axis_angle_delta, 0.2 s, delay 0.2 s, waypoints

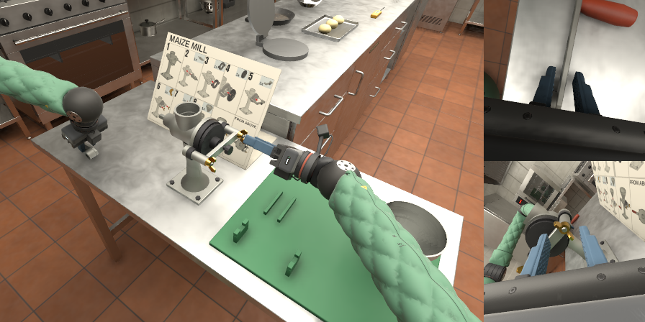R 746 -225 190, 9 100 0, 79 -7 -61, 42. L 641 284 24, 9 46 -88, 99 -9 5, 26. Base. Camera 267 -444 620, 65 33 -69, 49 -87 4

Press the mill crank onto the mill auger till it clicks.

right position: 0.0 0.0 0.0
left position: 0.0 -0.1 -0.5; rotation: -0.66 -0.28 -0.70 0.3
base: 0.0 0.0 0.0
